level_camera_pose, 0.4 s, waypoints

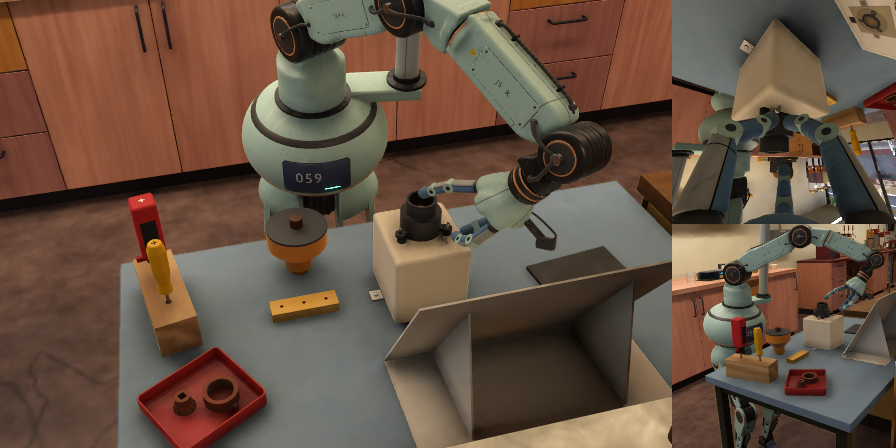R 177 703 889, -50 79 35, -83 -31 -47, 54, tips 0 -15 147, 7 4 147, -71 41 147. Base. Camera 886, -2 61 79, 100 3 0
R544676472450579535417469453054t500500500i500500500m500500500 B500500500

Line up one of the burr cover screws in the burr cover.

R543674472457588518436484425054
